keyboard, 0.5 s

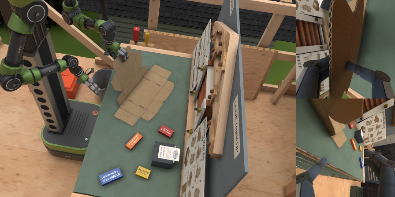R -221 1331 1028, 72 44 -54, 16 -86 -48, 90, tips 0 -54 145, 12 53 147, -12 53 147. L -66 1245 1208, 62 70 -36, -60 72 35, 0, tips 0 7 128, 12 -8 130, -12 -8 130. Base. Camera 1472, 5 80 60, 100 -6 0

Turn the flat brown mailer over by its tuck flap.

R> a19 f21 w51 k15 q26 l3 L> d1 s1
